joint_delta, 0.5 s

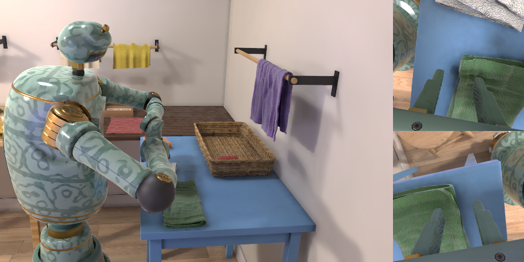R joints 75 42 -91 135 95 -110 39, 337 -138 62, 10 0 -99, -99 1 -10, 40. L joints 78 36 -93 132 96 -110 42, 339 109 63, 10 -1 -99, 99 -1 10, 40. Torso joints 302. Base. Camera 263 -1225 715, 16 93 -33, 99 -15 4

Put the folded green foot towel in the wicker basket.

R466467491456432512489500 L464465492448433515482500 B500500500
